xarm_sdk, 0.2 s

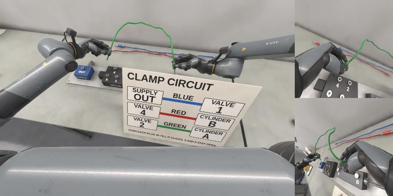R 518 -134 134, -15 97 -18, 94 8 -33, 9, tips 17 36 122, 25 62 124, 6 61 124, -13 42 56. L 591 192 149, 15 -82 -55, -94 -29 18, 9, tips 17 -36 122, 25 -62 124, 6 -61 123, -14 -43 57. Base. Head 0 62. Camera 114 -1 558, 47 0 -88, 0 -100 0
right.set_servo_cartesian([518.2, -134.4, 134.4, -118.7, -68.1, 35.5])
right.set_gripper_position(82)
right.move_thumb(17.0, 35.7, 121.9)
right.move_index(24.8, 61.7, 124.1)
right.move_middle(5.6, 61.1, 123.7)
right.move_ring(-13.5, 42.0, 56.4)
left.set_servo_cartesian([590.5, 191.7, 148.8, 161.9, -54.3, -57.9])
left.set_gripper_position(78)
left.move_thumb(17.0, -36.1, 122.0)
left.move_index(24.8, -61.6, 124.0)
left.move_middle(5.6, -61.2, 123.4)
left.move_ring(-13.6, -43.2, 56.7)
base.move(0.0, 0.0, 0.0)
head.move(0.0, 61.9)

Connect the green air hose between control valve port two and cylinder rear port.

right.set_servo_cartesian([512.5, -99.8, 140.0, -100.4, -69.9, 29.3])
right.set_gripper_position(0)
right.move_thumb(20.1, 57.8, 112.5)
right.move_index(23.9, 48.1, 119.5)
right.move_middle(5.6, 50.1, 119.0)
right.move_ring(-13.4, 42.0, 56.4)
left.set_servo_cartesian([575.7, 173.7, 147.0, 159.7, -65.0, -54.5])
left.set_gripper_position(0)
left.move_thumb(19.5, -58.2, 112.9)
left.move_index(23.9, -48.4, 119.1)
left.move_middle(5.6, -49.7, 117.9)
left.move_ring(-13.5, -43.3, 56.7)
base.move(0.1, 0.0, 0.0)
